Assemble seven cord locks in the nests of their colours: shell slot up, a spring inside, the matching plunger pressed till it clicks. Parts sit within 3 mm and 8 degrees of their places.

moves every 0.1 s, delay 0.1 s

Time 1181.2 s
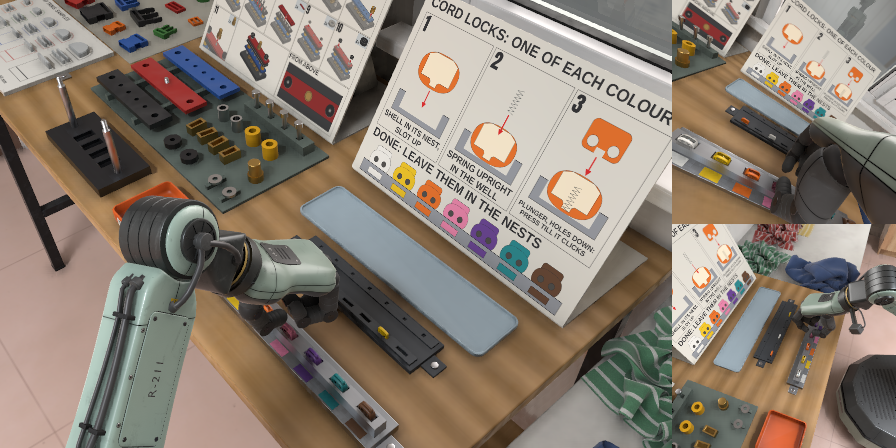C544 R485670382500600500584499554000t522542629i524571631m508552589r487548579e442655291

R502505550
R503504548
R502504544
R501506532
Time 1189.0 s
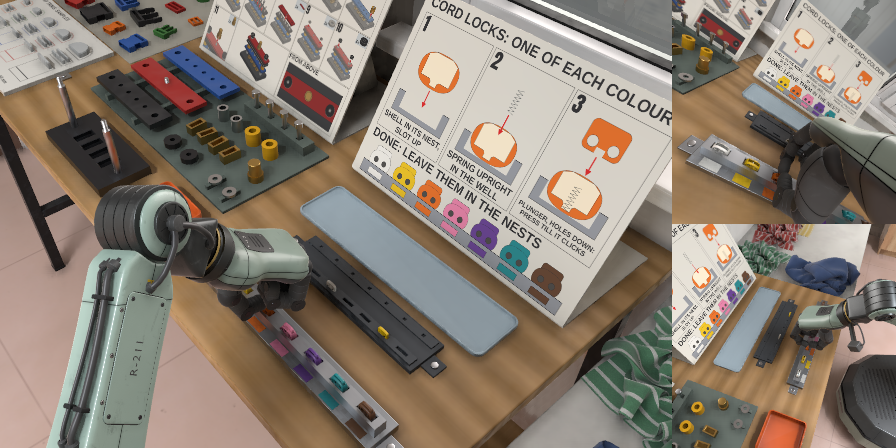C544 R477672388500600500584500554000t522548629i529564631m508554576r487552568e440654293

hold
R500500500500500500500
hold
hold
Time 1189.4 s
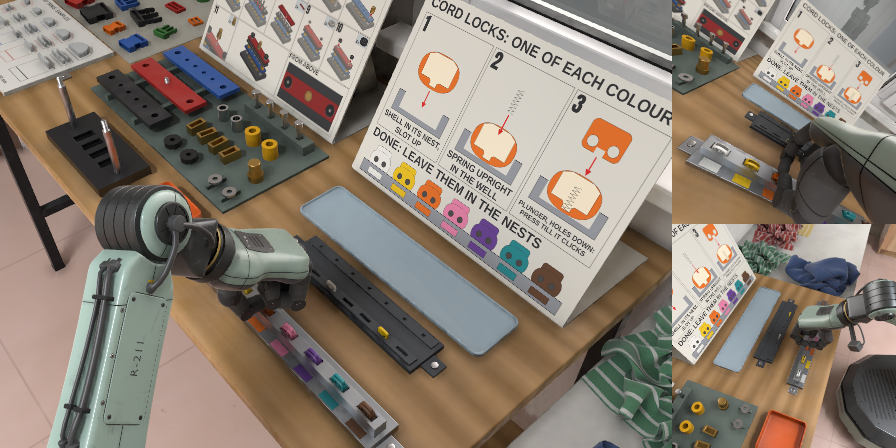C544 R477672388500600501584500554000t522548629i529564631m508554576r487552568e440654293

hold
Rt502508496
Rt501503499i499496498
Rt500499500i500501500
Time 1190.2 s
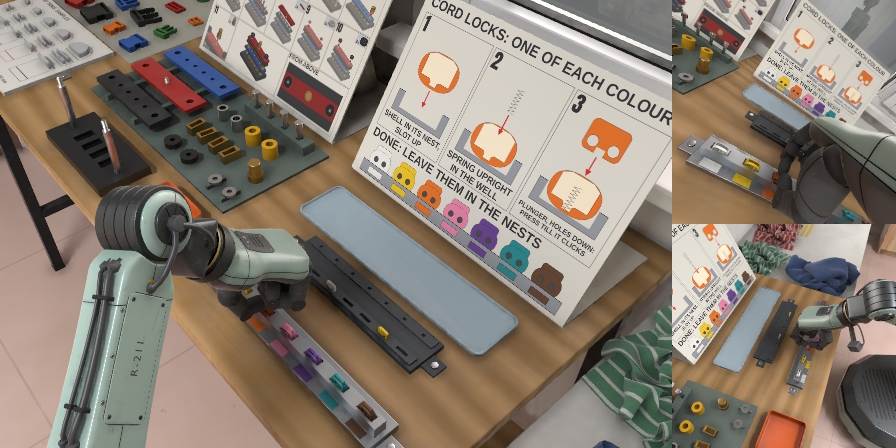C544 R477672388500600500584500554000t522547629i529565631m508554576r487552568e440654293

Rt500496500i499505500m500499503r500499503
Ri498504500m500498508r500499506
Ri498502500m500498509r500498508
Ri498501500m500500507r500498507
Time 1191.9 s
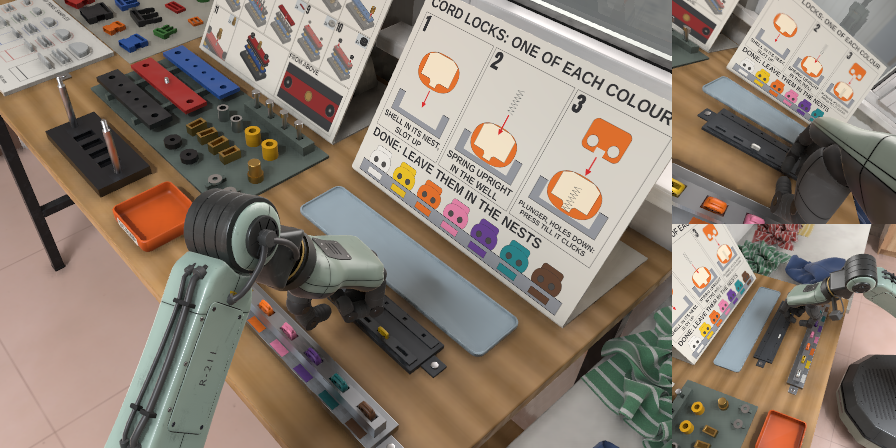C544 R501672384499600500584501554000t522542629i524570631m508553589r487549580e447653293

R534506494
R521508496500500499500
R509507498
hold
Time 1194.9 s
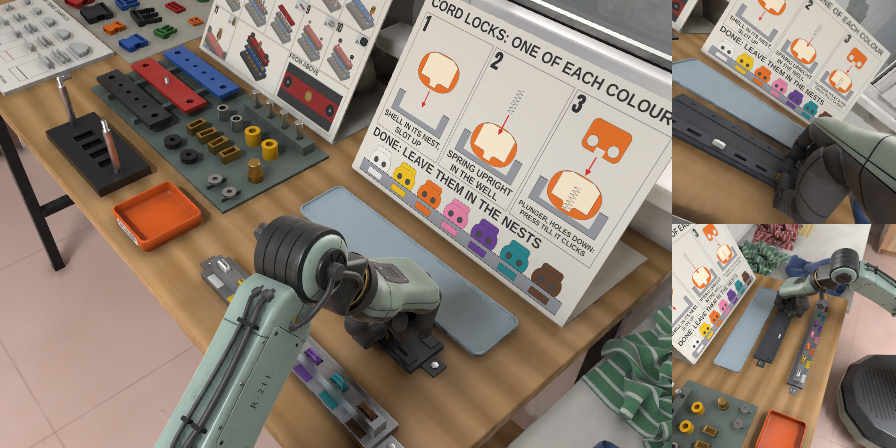C544 R514678382500600500584500554000t522548629i525565631m509553579r487551570e451653292

hold
R500500500
R500498500
R500495500m500500499r500500499
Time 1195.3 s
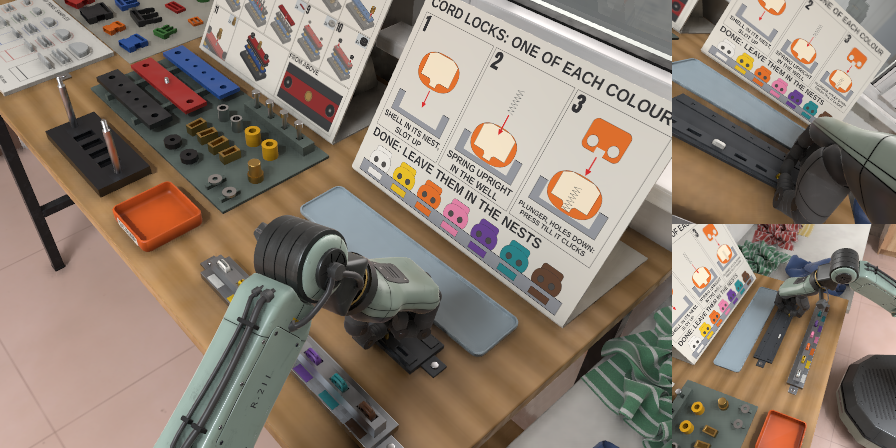C544 R514678382500600500584500554000t522548629i525565631m509554577r487552569e451653292

R500492500
R497488501
R492485503
R479488508
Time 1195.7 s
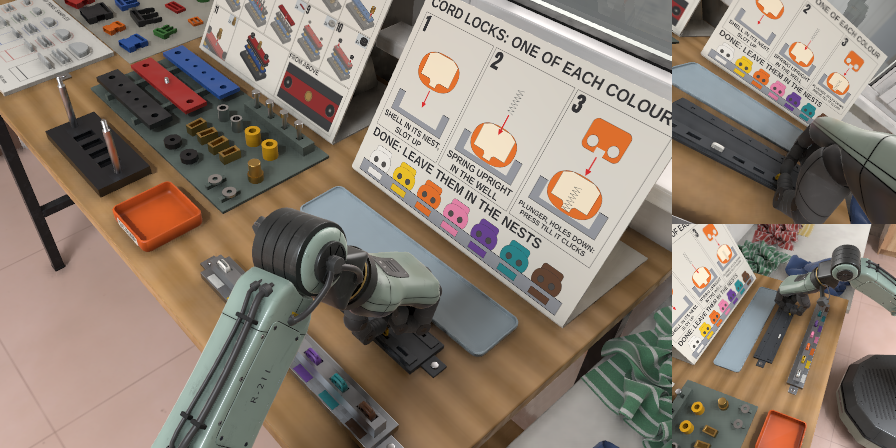C544 R513675382500600500584500554000t522548629i525565631m509554576r487552568e451653293

R464492513
R455493516
R452493518
R451493518
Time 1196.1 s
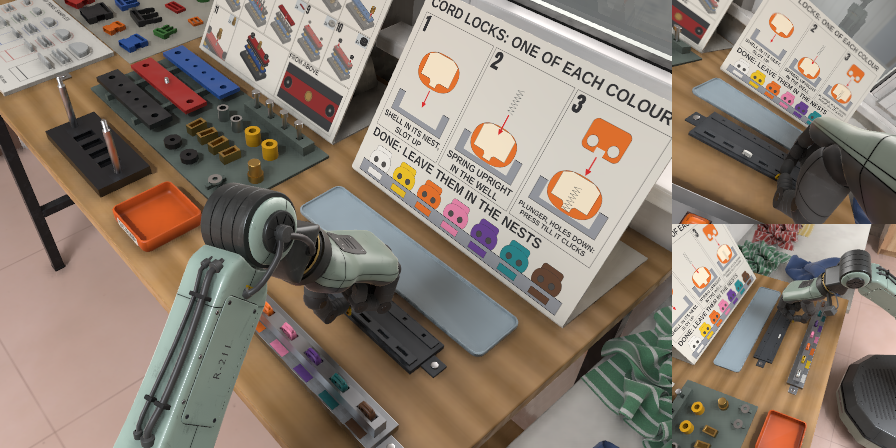C544 R500670387500600500584500554000t522548629i525565631m509554576r487552568e448653296

R451493517
R453493516
R458495515
R471500511
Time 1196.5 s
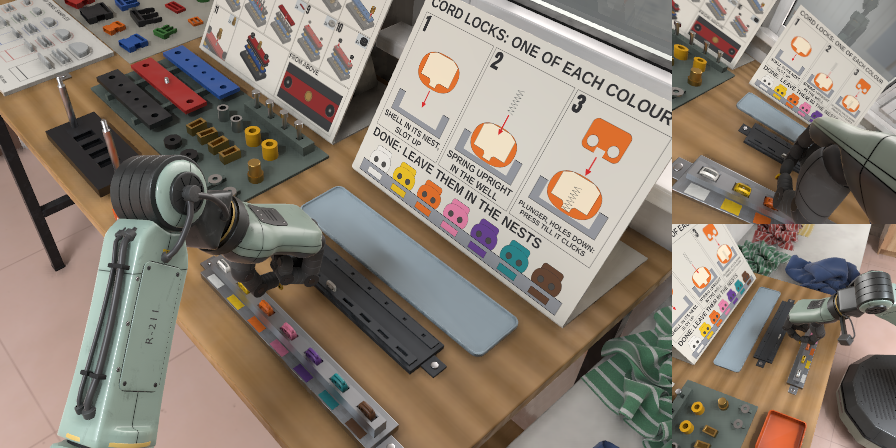C544 R478667394501600500584499554000t522548629i525565631m509554576r487552568e441652300

R483504506
R493504502
hold
R500500500
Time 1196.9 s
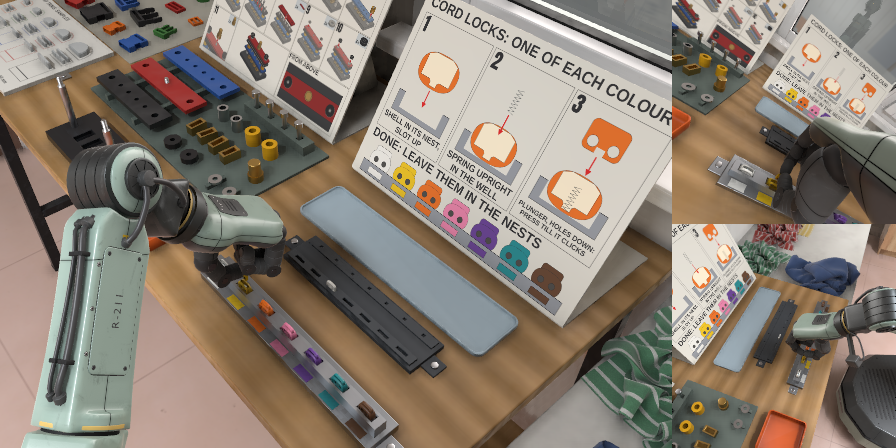C544 R469668397500600500584500554000t522548629i525565631m509554576r487552568e439651302

hold
hold
R500502499
R499504499
R499505499
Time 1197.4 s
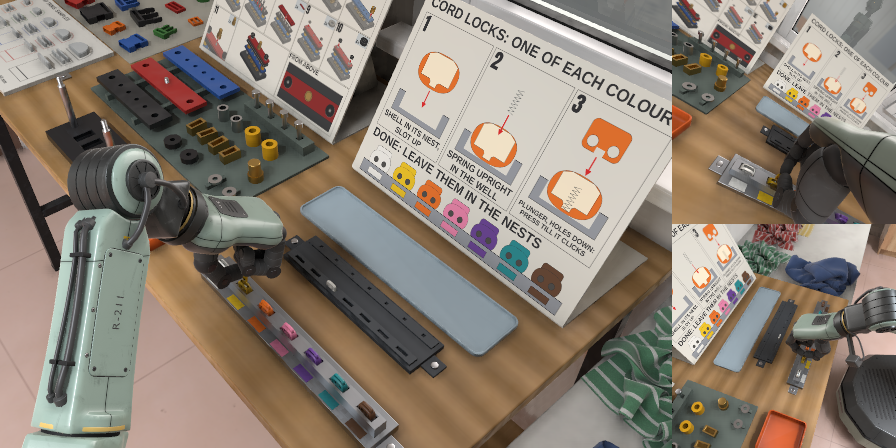C544 R469668397500600500584500554000t522548629i525565631m509554576r487552568e439651302

R500505500
R500504500
R500502500
R501501501
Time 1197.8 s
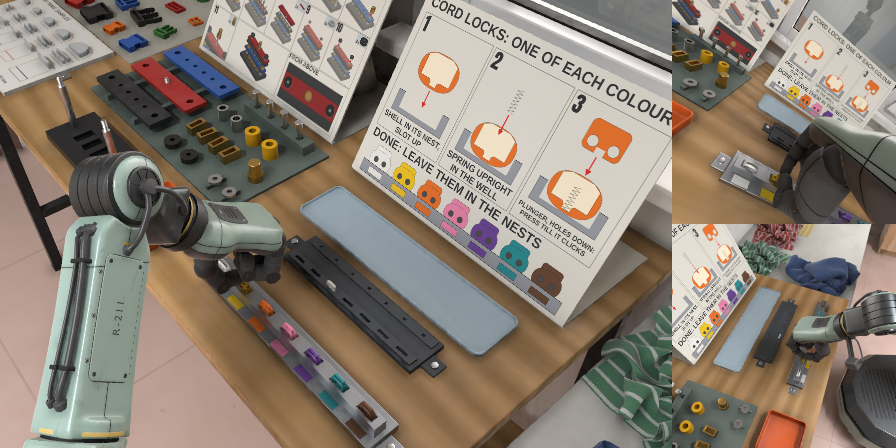C544 R469670397500600500584500554000t522548629i525565631m509554576r487552568e438652301

hold
R502501501
R502501502
hold
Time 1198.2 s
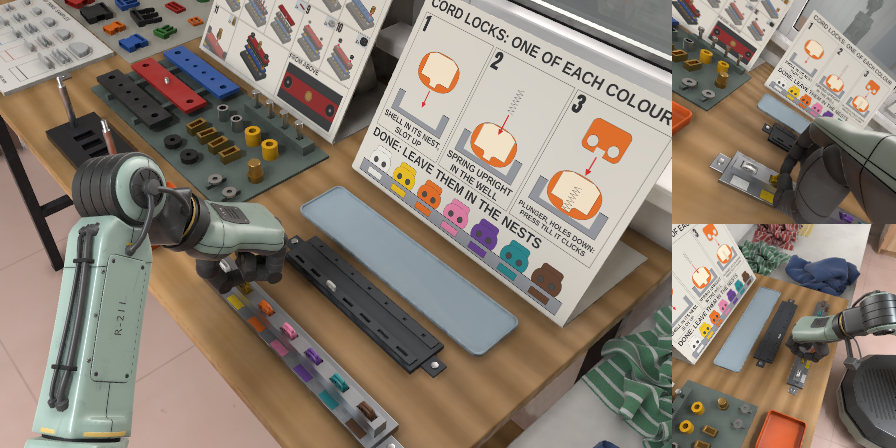C544 R470671398500600500584500554000t522548629i525565631m509554576r487552568e439652301

hold
hold
hold
R499501499
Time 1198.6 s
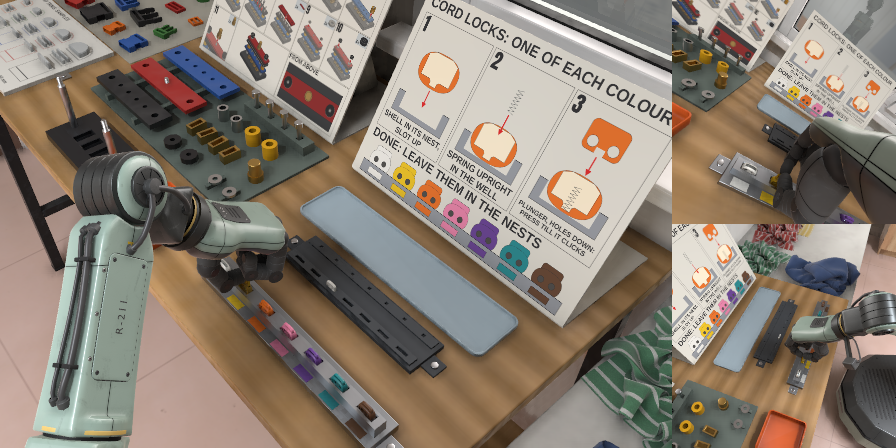C544 R470671398500600500584500554000t522548629i525565631m509554576r487552568e439652301

hold
hold
hold
R500502499
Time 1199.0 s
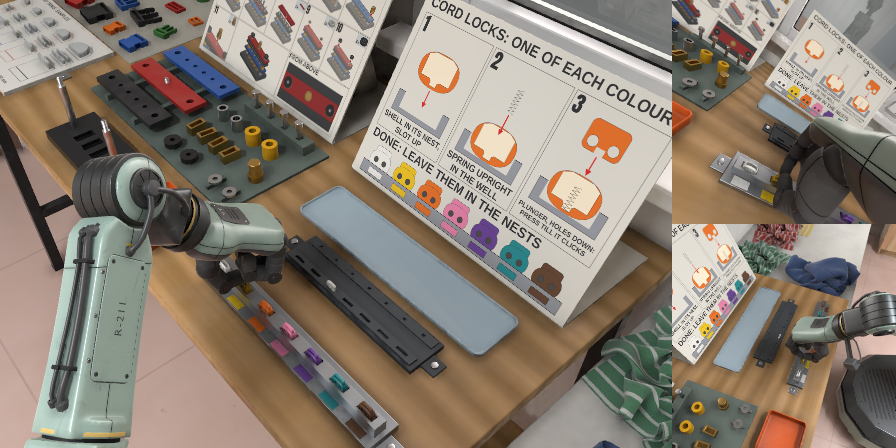C544 R469671398500600500584500554000t522548629i525565631m509554576r487552568e439652301

R499504499
R499505500
R500504500
R500504499
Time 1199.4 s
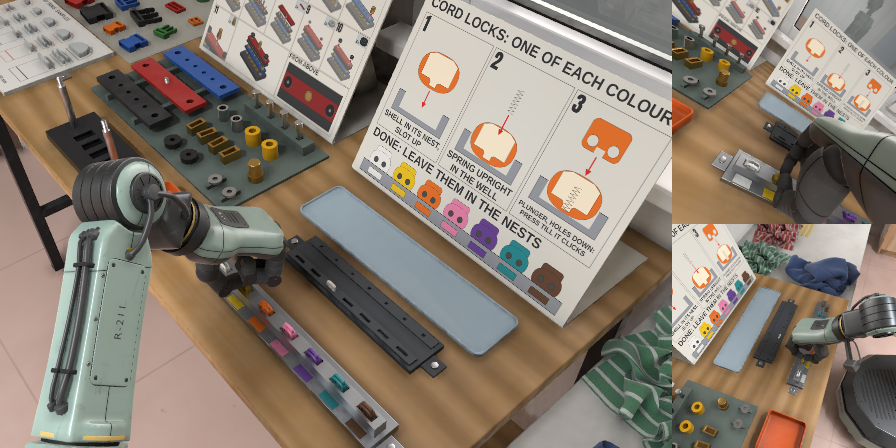C544 R469672398500600500584500554000t522548629i525565631m509554576r487552568e438652300

R500504499
R500504500
hold
hold
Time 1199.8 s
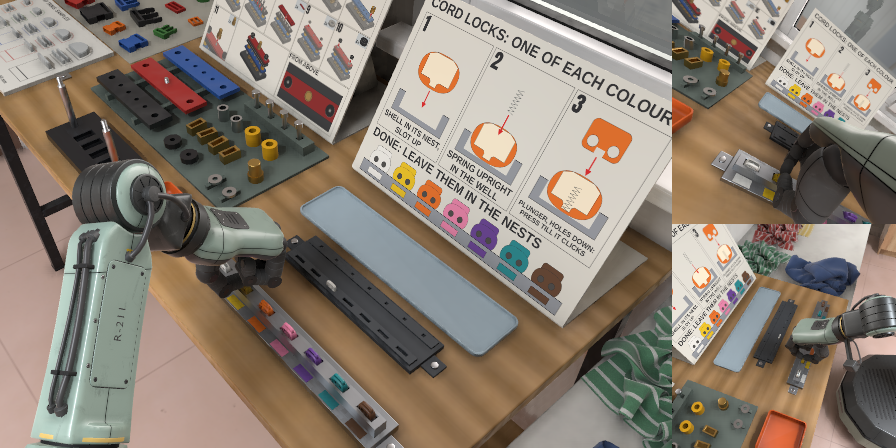C544 R469672397500600501584500554000t522548629i525565631m509554576r487552568e438652300

R500500500500500500500
hold
hold
R500501500
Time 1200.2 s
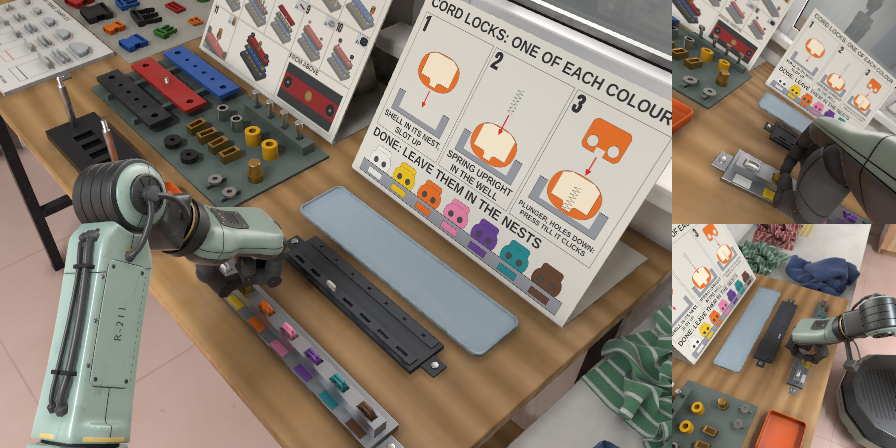C544 R469672398500600501584500554000t522548629i525565631m509554576r487552568e438652300

Rt503509495i502491494
Rt501504498i501496498
Rt500499500i500500501
Ri500501500
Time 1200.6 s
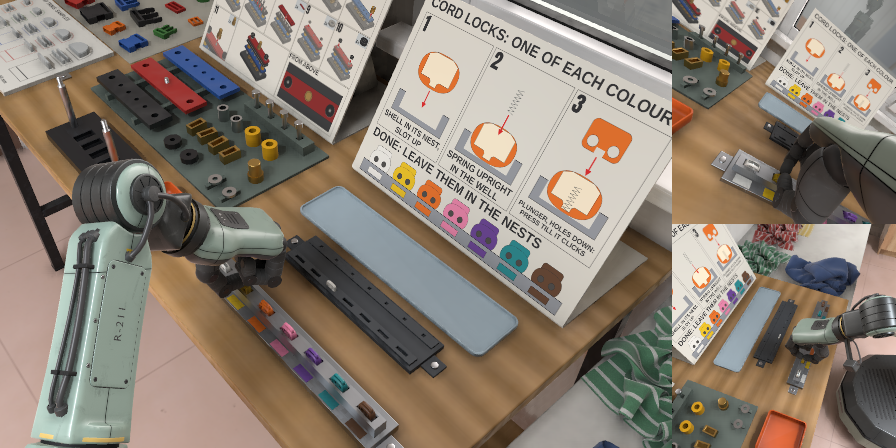C544 R469672398500600501584500554000t522547629i525565631m509554576r487552568e438652300

Rt500499500
Rt500499500i500502500
Rt500497500i499503500
Rt500494501i499505500
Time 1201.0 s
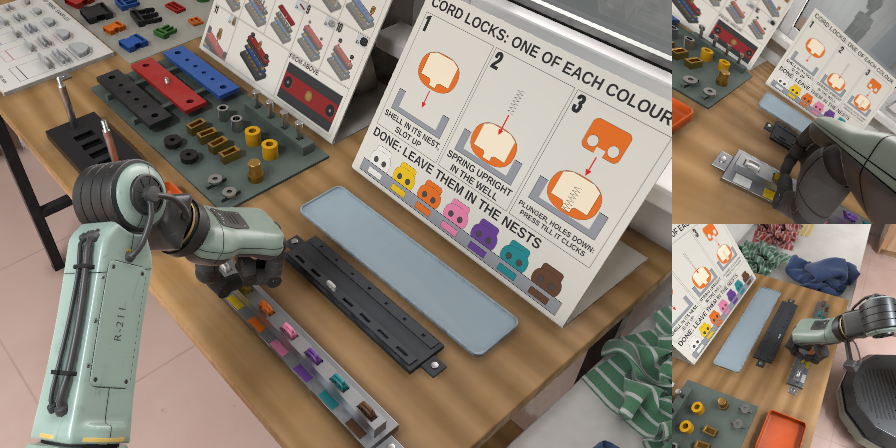C544 R469673398500600501584500554000t522546628i525566631m509554576r487552568e438652300

Rt500494501
Rt500498500m500499505r500498504
Rm500498508r500497507
Rm500498509r500497508
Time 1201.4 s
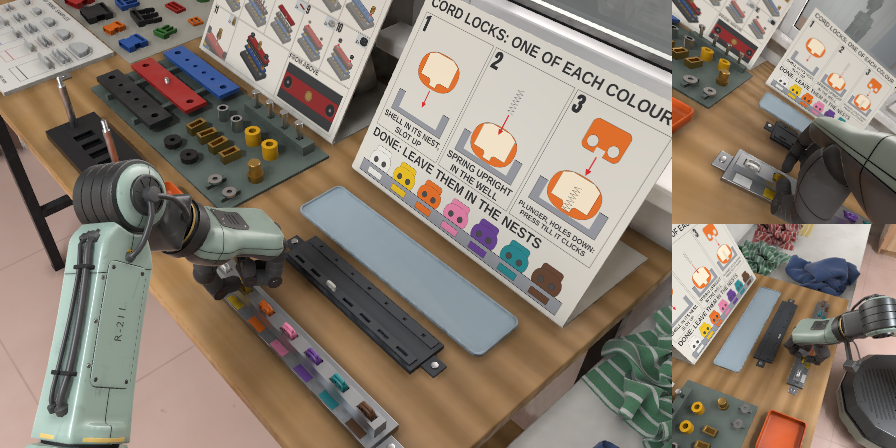C544 R469673398500600500584500554001t522541629i524571631m509553579r487550570e438652300

Rt500501500i500500499m499500507r500499507
Rm499501504
Rm500500503r500500503
Rm500500502
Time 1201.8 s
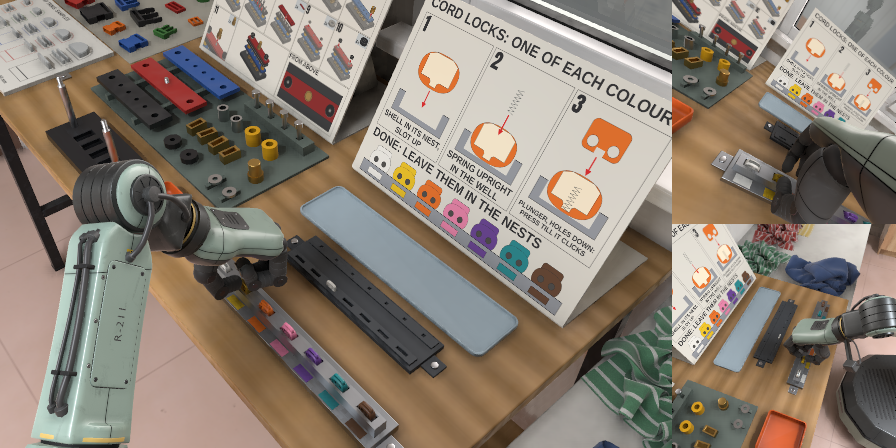C544 R469673398500600500584500554000t522542629i524571630m508552588r487548578e438652300

R504496500r500500501
R510491501
R524493503499500500500
R540500505
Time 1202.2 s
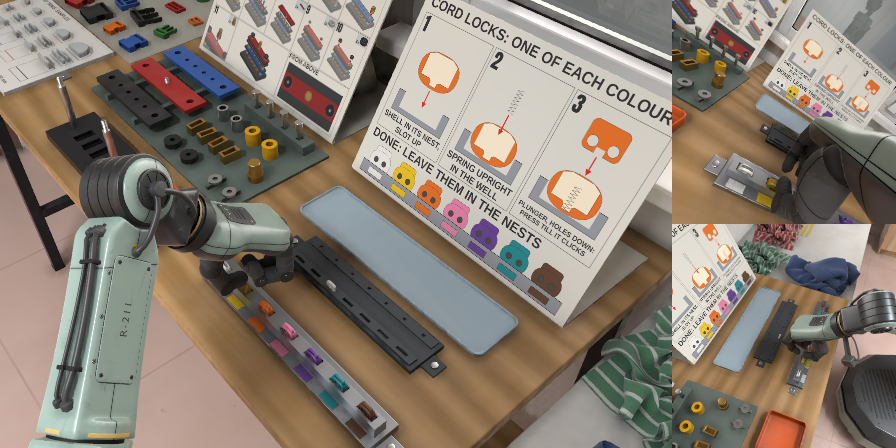C544 R472670398500600500584500554000t522542629i524571630m508552589r487548580e439652301

R550506506
R551507506
R539507505
R524509503
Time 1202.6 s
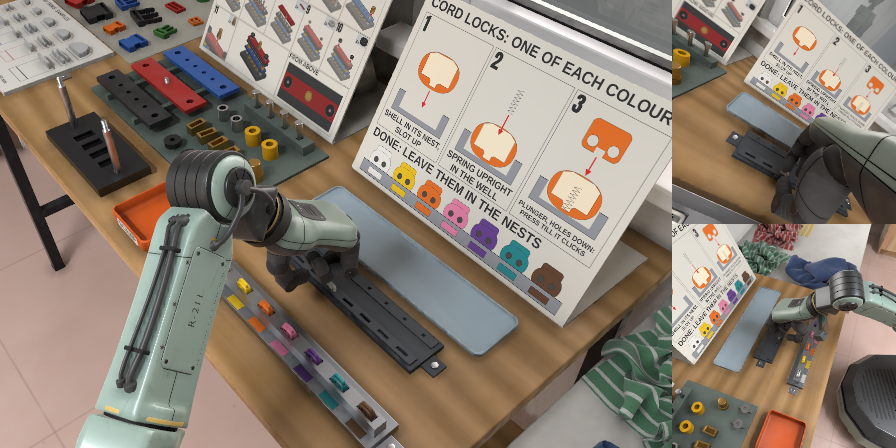C544 R493673400499600499584501554000t522542629i524571630m508552589r487548580e446649305

R511507502
R504503500
hold
hold
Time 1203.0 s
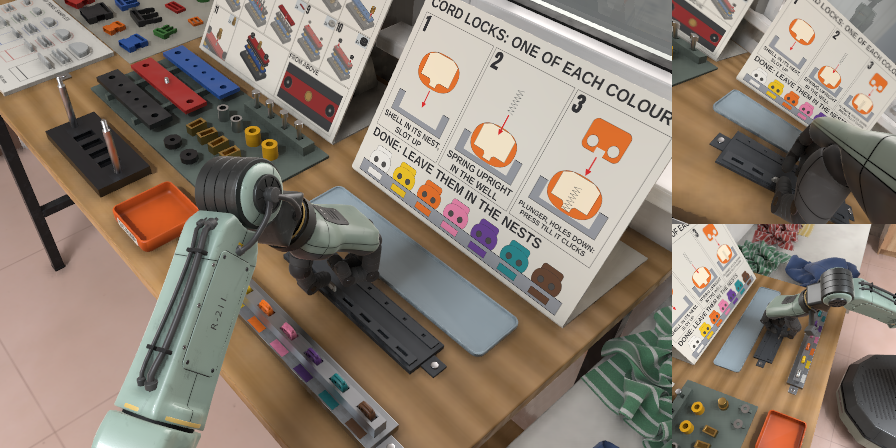C544 R498675401500600499584500554000t522542629i524571630m508552589r487548580e449649305

R499506500
R499511500
R499508500
hold
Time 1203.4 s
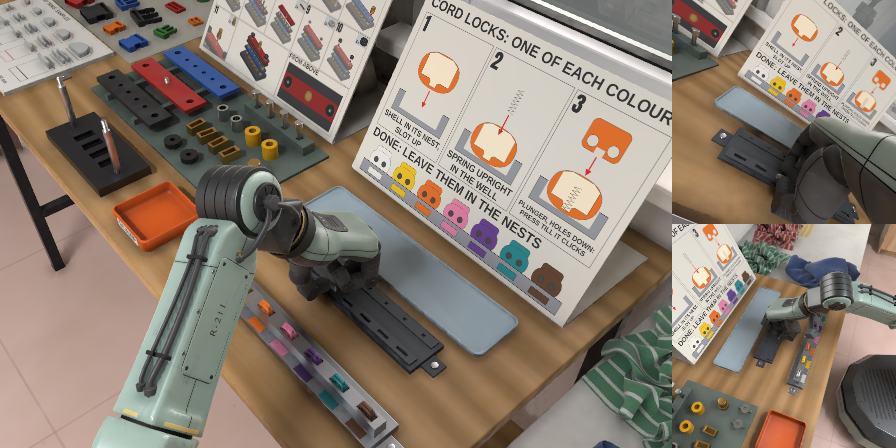C544 R497678401500600499584500554000t522542629i524571630m508552589r487548580e448649304

hold
R500500500
Rt500502500i500499500
Rt500505500i500495500
hold
Rt500504500i500495500
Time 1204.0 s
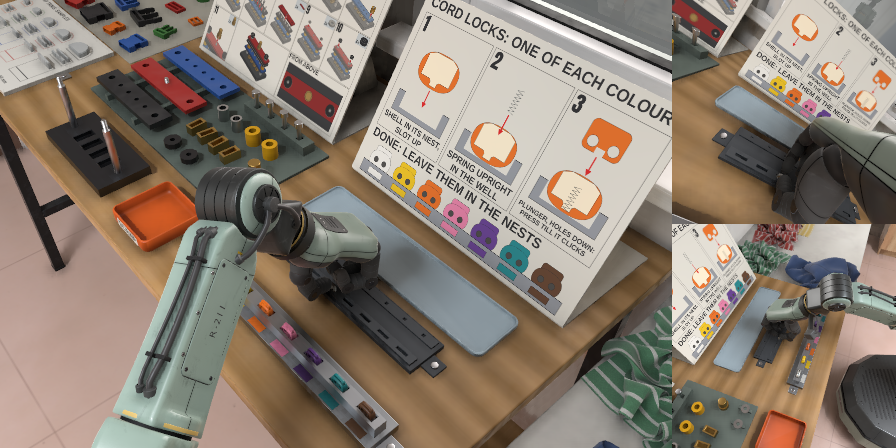C544 R497678401500600500584500554000t522546629i524568631m508552589r487548580e448649304

Rt500504500i500495500
Rt500500499i500498499
Rt501502498i501497498m500500498r500500498
Rt501503497i501497497m500500497r500500497
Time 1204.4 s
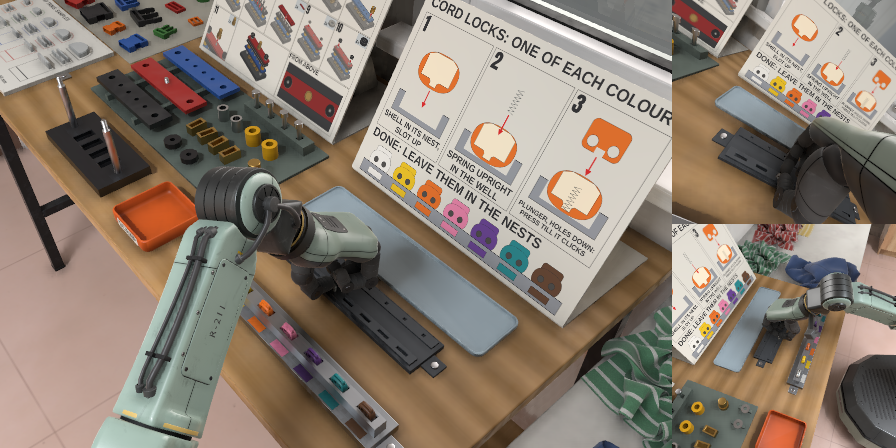C544 R497678401500600500584500554000t522547629i525565631m508552589r487548580e448649304

Rt501505498i501495498m500500496r500500496
Rm500500496r500500496
Rt501506498m500500496r500500497
Rt501507497i501494497m500500497r500501497
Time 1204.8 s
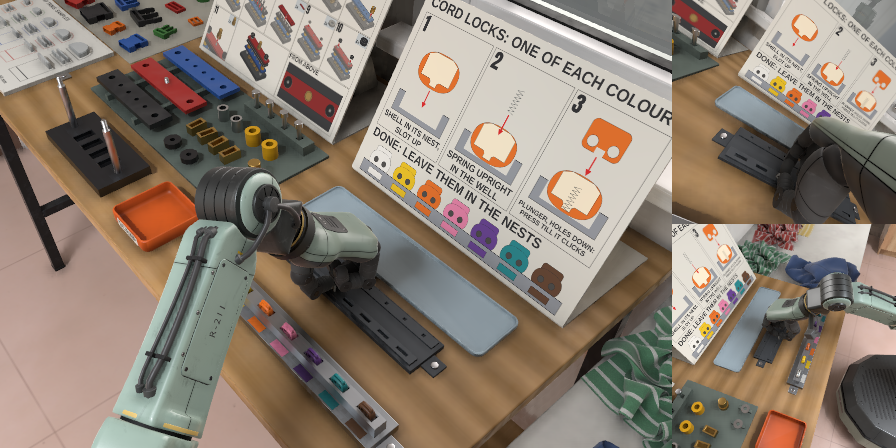C544 R497678401500600500584500554000t522548629i525565631m508552584r487548575e448649304

Ri501493496m500500497
Rt501508496m500501497r500501497
hold
Rt502509496i502491495m500501497r500501498
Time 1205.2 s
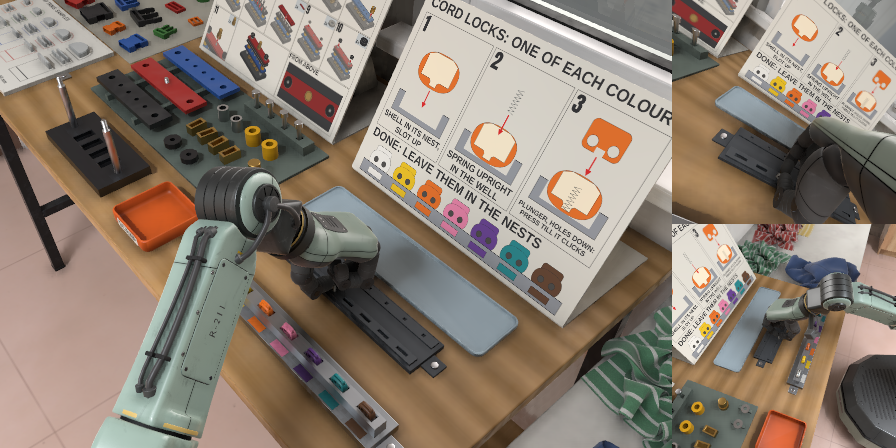C544 R497678401500600500584500554000t522548629i525565631m508553580r487549571e448649304

hold
Rt502510495i502490494m500500498r500501498
hold
Rm500501498r500501498
hold
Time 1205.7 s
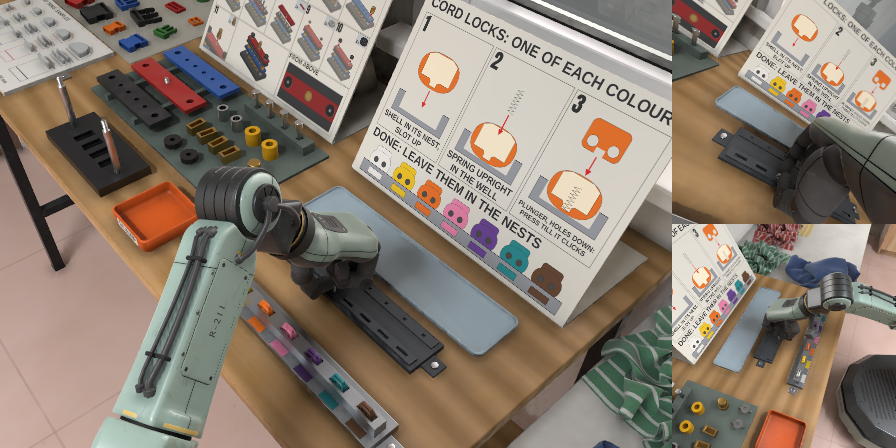C544 R497678401500600500584500554000t522548629i525565631m508554577r487551568e448649304

hold
R501499500
R501498500
R500495501
R499492500
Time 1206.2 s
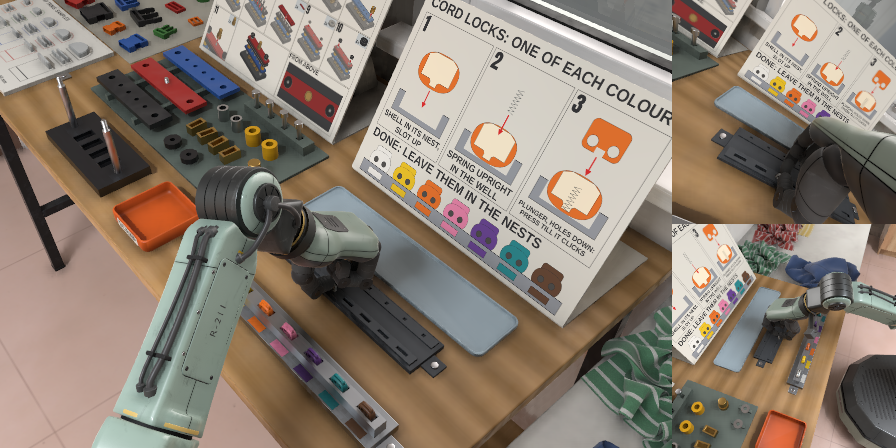C544 R498678401500600500584500554000t522548629i525565631m508554576r487551568e448649304

R497488500
R492486501
R477487504
R462490506
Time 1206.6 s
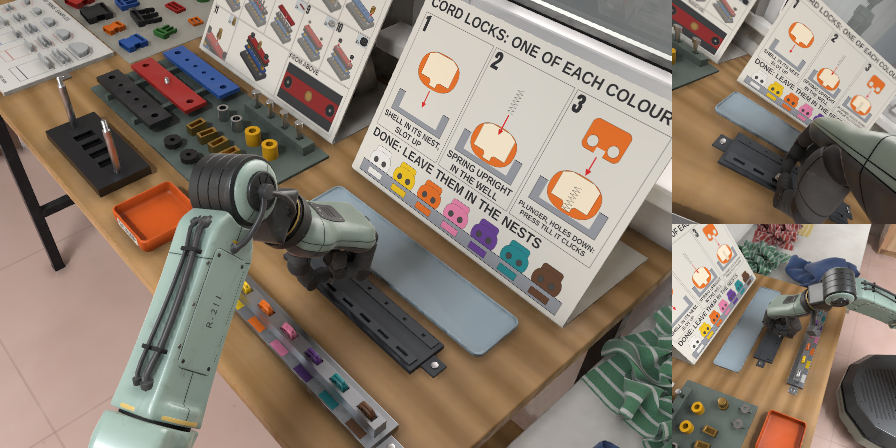C544 R496673401500600500584500554000t522548629i525565631m508554576r487551568e448649306

R452491507
R449491508
R451492508
R455493507
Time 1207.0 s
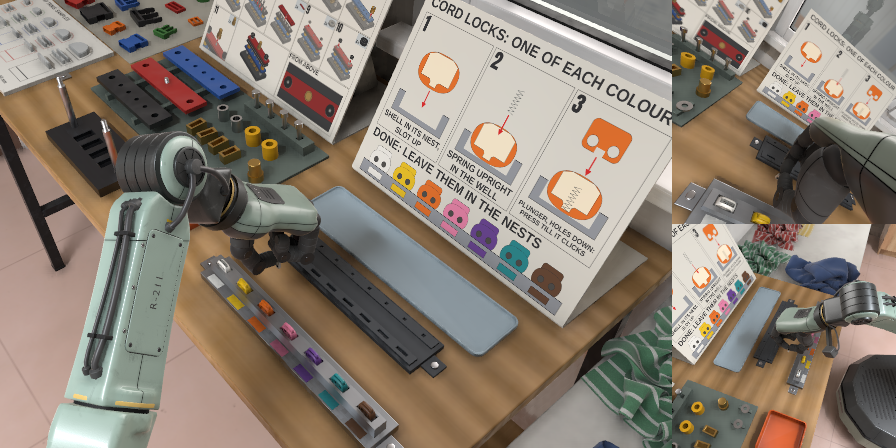C544 R476668404501600500584499554000t522548629i525565631m508554576r487551568e441649308

R468498505
R481503503
R492503501
hold
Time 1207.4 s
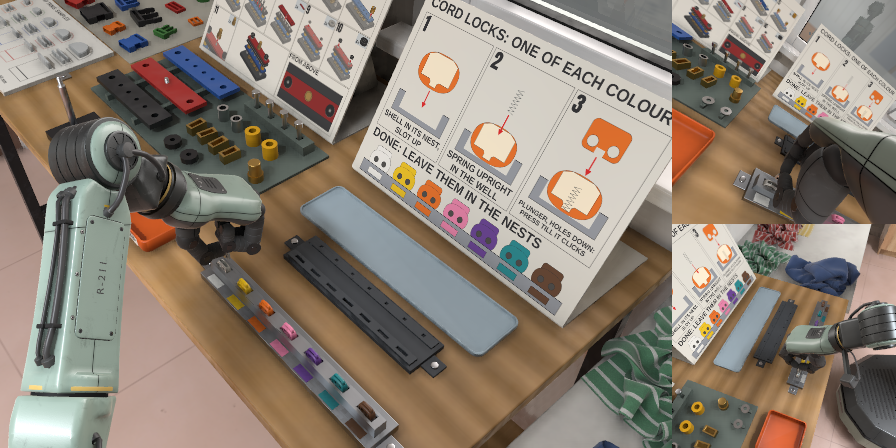C544 R462667406501600500584500554000t522548629i525565631m508554576r487551568e436648309

hold
R500503500
R499505499
R499505499
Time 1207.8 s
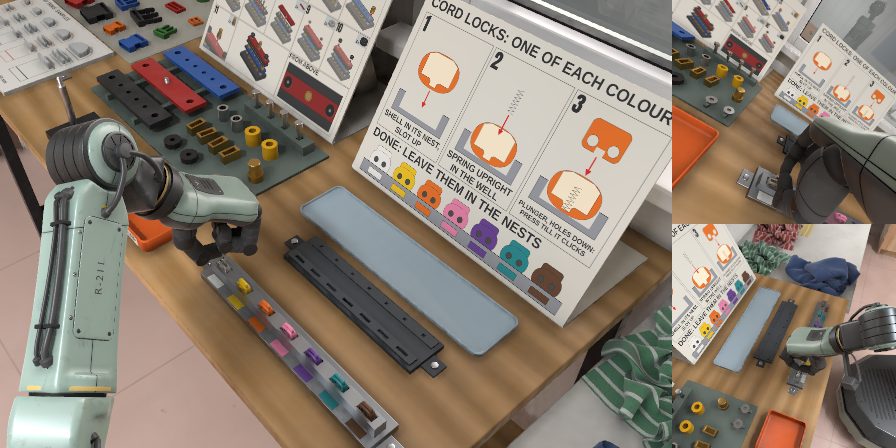C544 R461668407500600500584500554000t522548629i525565631m508554576r487551568e436648309

R500504500
R500504500
R500503500
R501502500
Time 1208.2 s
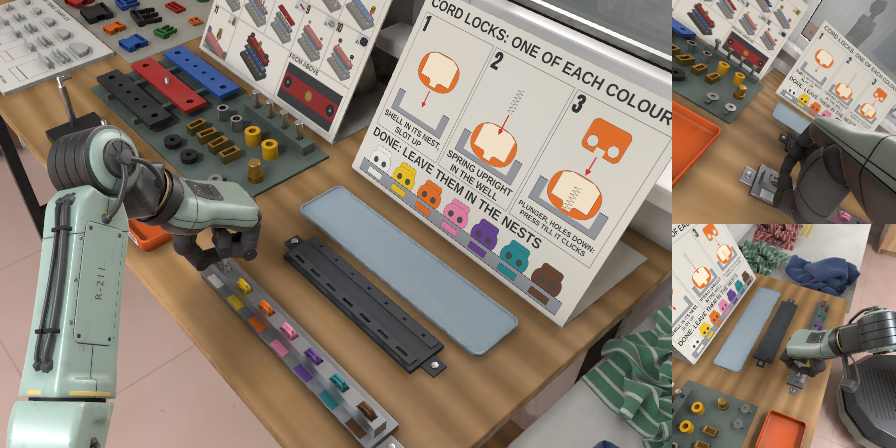C544 R461670406500600500584500554000t522548629i525565631m508554576r487551568e436649308

R501501501
R502501501
hold
R501500501
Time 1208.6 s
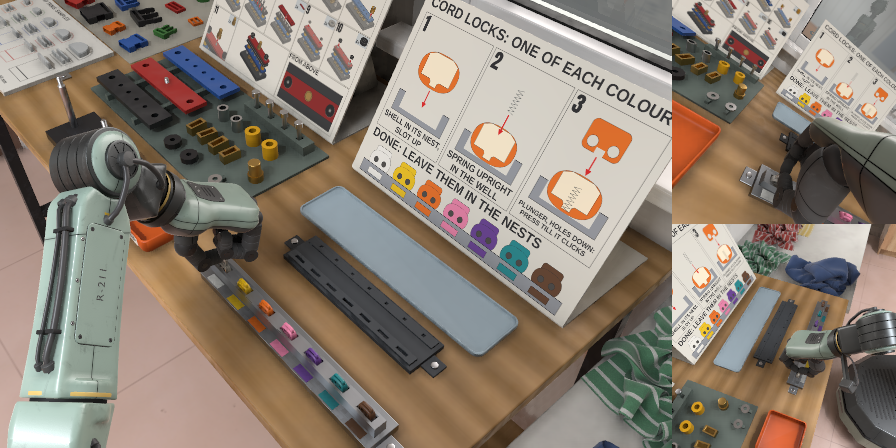C544 R461671407500600500584500554000t522548629i525565631m508554576r487551568e436648308

R501500501
hold
R500500499
R499500499
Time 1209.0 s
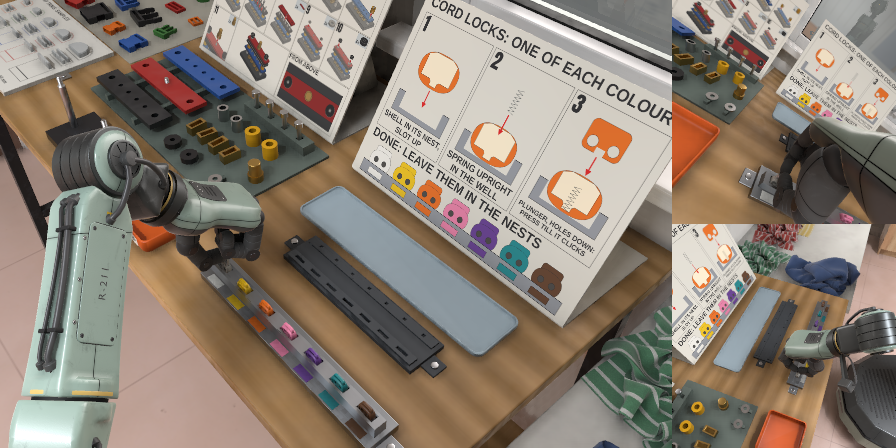C544 R462671407500600500584500554000t522548629i525565631m508554576r487551568e436648309

R499501499
R499501499
hold
hold
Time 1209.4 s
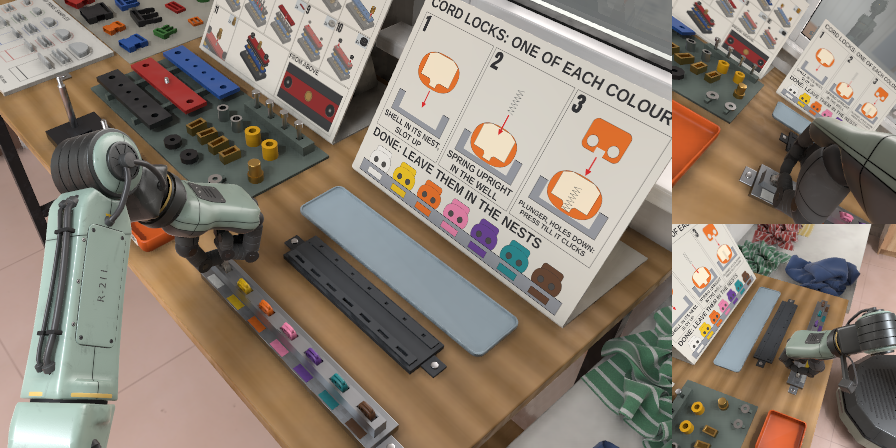C544 R461671407500600500584500554000t522548629i525565631m508554576r487551568e436649308

hold
R500501500
R500503500
R500505499
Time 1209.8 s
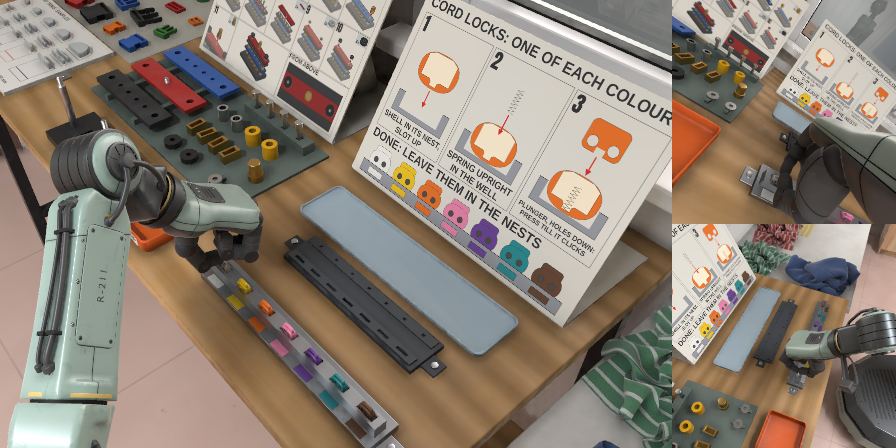C544 R461671407500600500584500554000t522548629i525565631m508554576r487551568e436649308

R499505499
R499504500
R500504500
hold
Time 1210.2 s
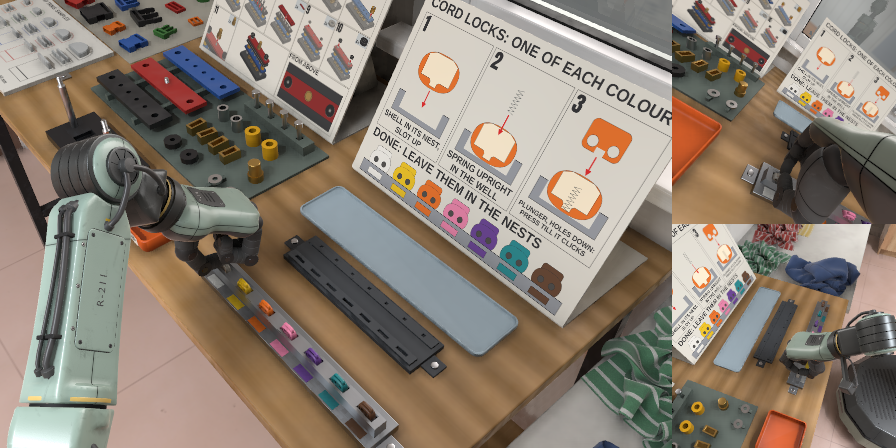C544 R461672406500600500584500554000t522548629i525565631m508554576r487551568e436649307

R500504500500500500500
hold
hold
R500500501
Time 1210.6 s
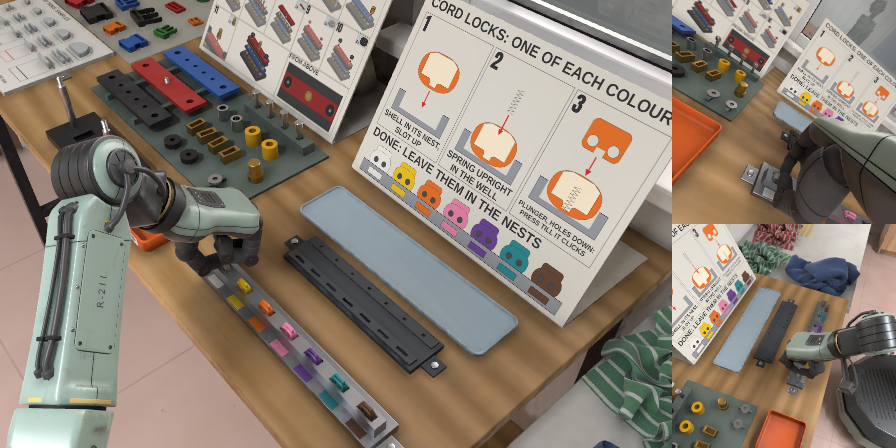C544 R461672406500600500584500554000t522548629i525565631m508554576r487551568e436649307

hold
hold
hold
Rt502508496i502491494
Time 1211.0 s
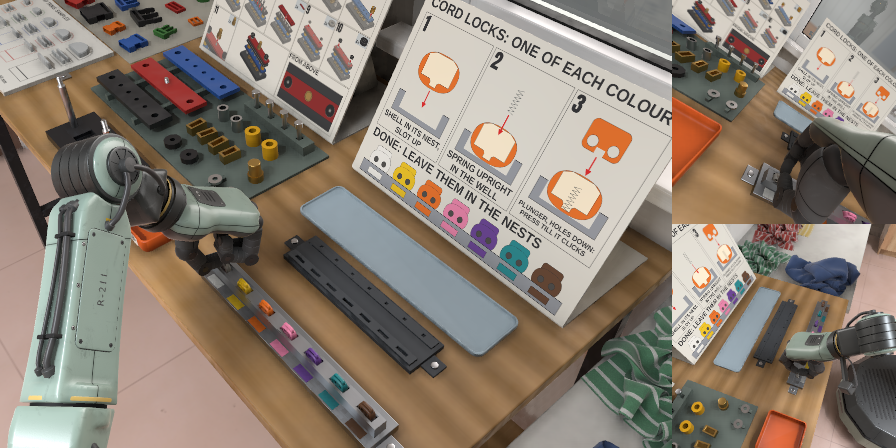C544 R461672407500600500584500554000t522548629i525565631m508554576r487551568e436649307

Rt501504498i501496497
Rt499500500i499500500
R500501500t499499500i499501500
Ri500501500
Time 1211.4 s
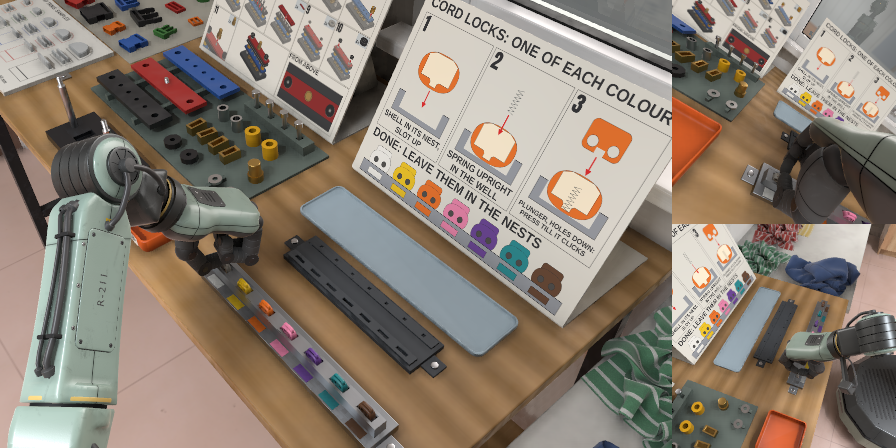C544 R461672407500600500584500554000t522548629i525565631m508554576r487551568e436649307

Rt500498500i500502500
Rt501497500i500503500
Rt501494500i500504500
Rm500499502r500499502
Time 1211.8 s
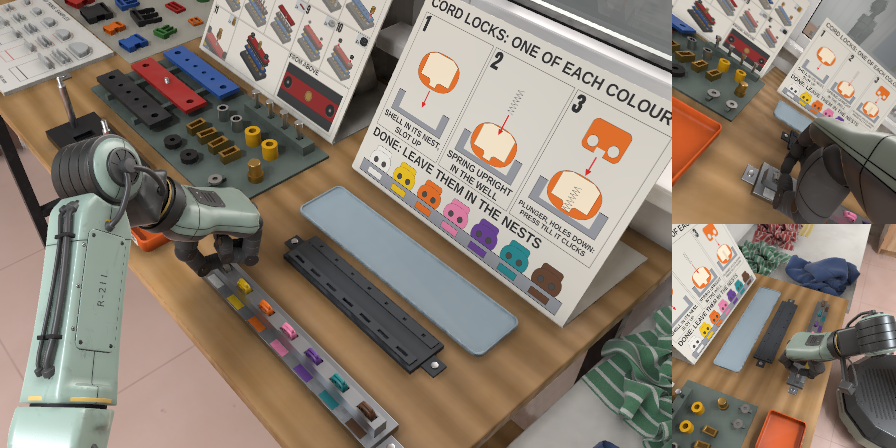C544 R461673407500600500584500554000t522546628i525567631m508554576r487551568e436649307

Rt500498500i499502500m500499506r500498506
Rm500500507r500499506
Rm500500507r500499507
Rm500501505r500499506
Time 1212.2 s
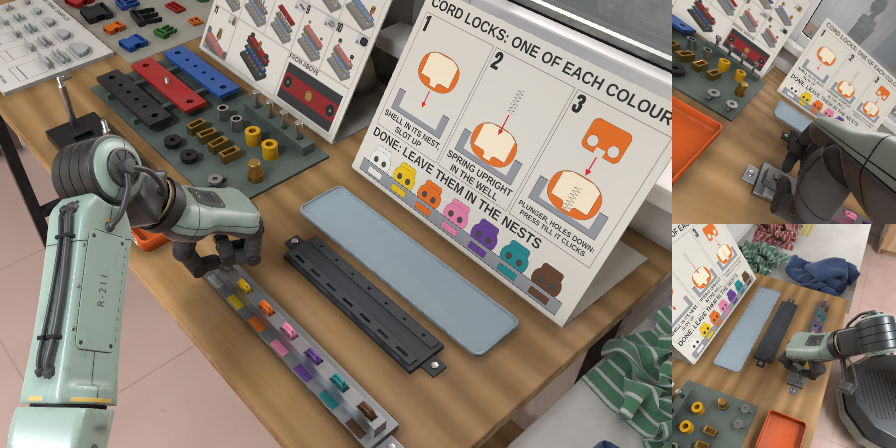C544 R461673407500600500584500554001t522542629i524571631m508553581r487550573e436649307

Rm500500503
Rm500500503r500499502
Rt500499500r500500501
R500494501t500496500i500504499m500500502r500500501
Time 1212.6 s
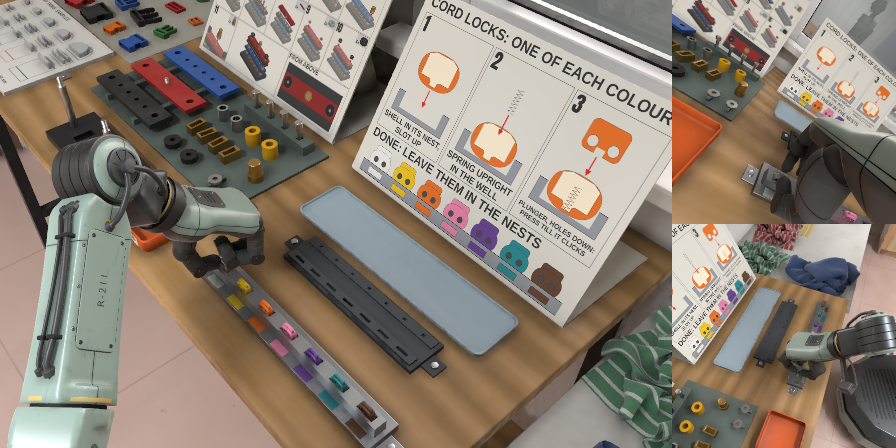C544 R461673407500600500584500554001t522542629i524571631m508553587r487548579e436649307

R500486503t500492500i499507499m500499502
R502480515500497500500t500494500
R505477530500495500500
R507476539500494500500
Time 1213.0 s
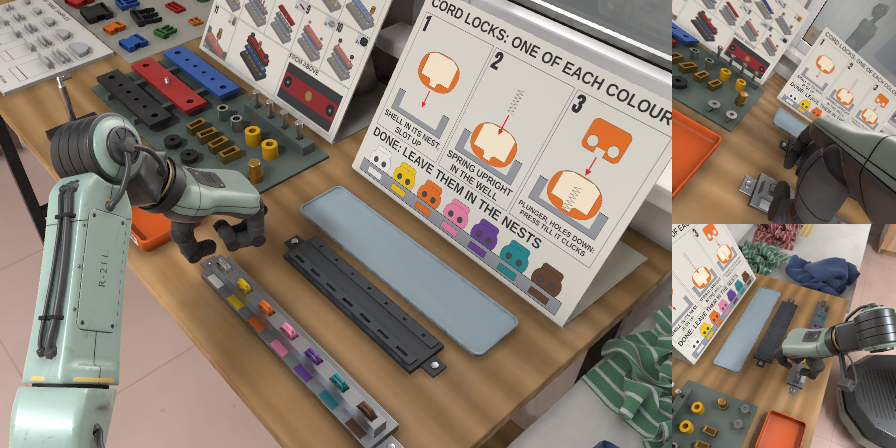C544 R462666411500600500582500557010t522535628i523577630m508553589r487548580e436647311

R507476540500493500500
R505480532500494500500
R504485523501496500500
R502491513501498500500
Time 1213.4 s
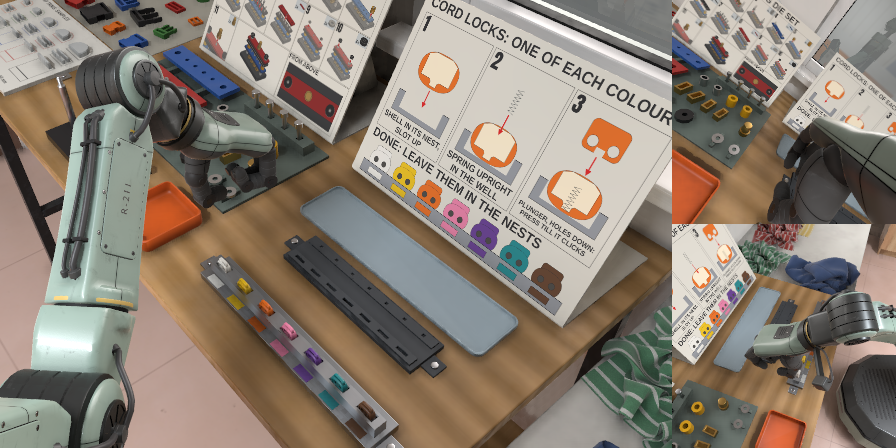C544 R464657427500600499577500564011t522535629i523578630m508553589r487548580e439638326

hold
hold
hold
R500500500
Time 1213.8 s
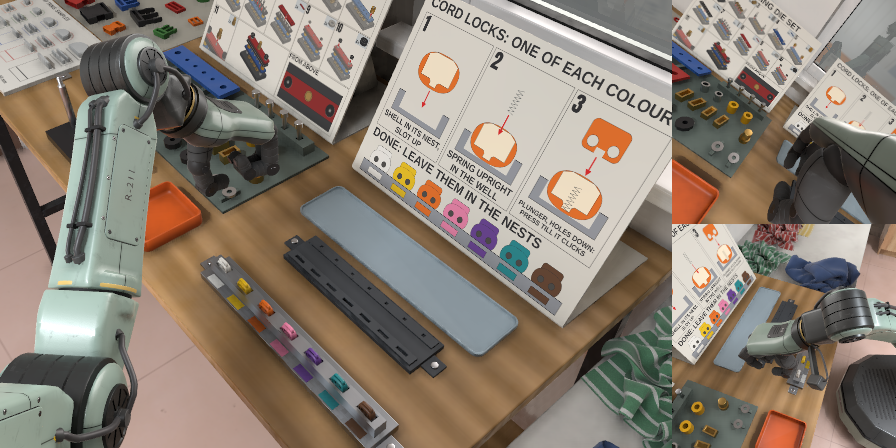C544 R465655429500600500576500564011t522535629i523578630m508553589r487548580e439635329

hold
hold
hold
hold
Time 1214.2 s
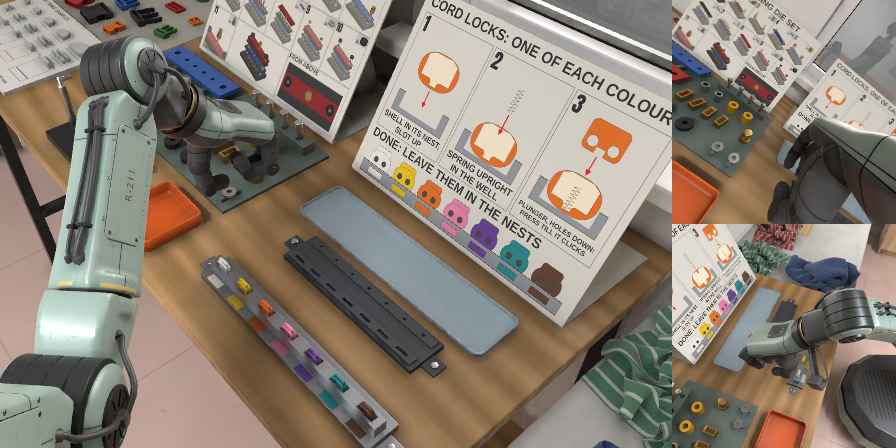C544 R465655429500600500577500564011t522535629i523578630m508553589r487548580e439636329

hold
hold
hold
hold
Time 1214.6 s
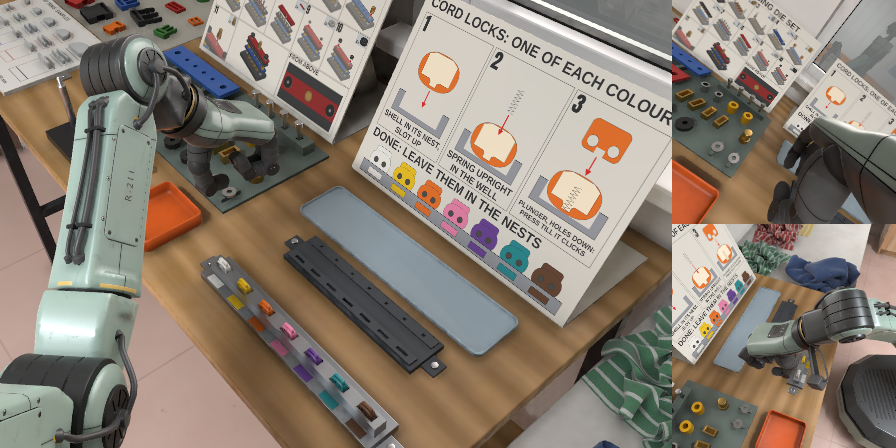C544 R465655429500600500577500564011t522535629i523578630m508553589r487548580e439636329

done
